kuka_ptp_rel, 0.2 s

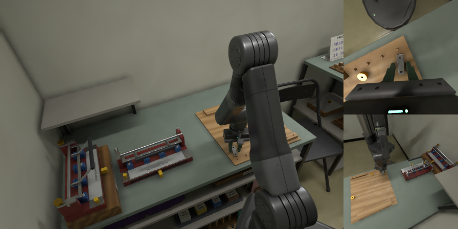R joints 44 44 106 0 30 13, 301 -328 29, 0 0 -100, 84 54 0, 30. Torso joints 485. Base. Camera 107 386 851, 47 -62 -63, -84 -54 -10

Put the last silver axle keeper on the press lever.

PTP_REL {A1 -0.11, A2 0.67, A3 0.10, A4 -0.02, A5 -0.79, A6 0.13}
